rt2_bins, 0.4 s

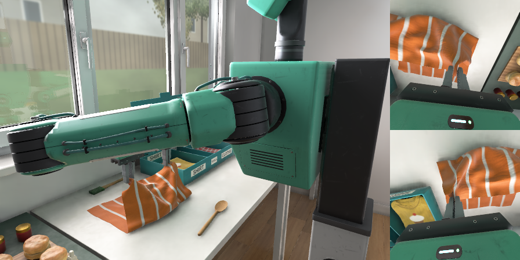R 530 -36 149, 4 0 -100, 0 100 0, 2. L 534 163 151, 5 -1 -100, 1 100 0, 12. Base. Camera -154 740 543, 55 -80 -24, -82 -57 0

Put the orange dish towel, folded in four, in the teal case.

0 158 128 103 128 135 129 255 159 127 102 128 134 128 239 128 128 128
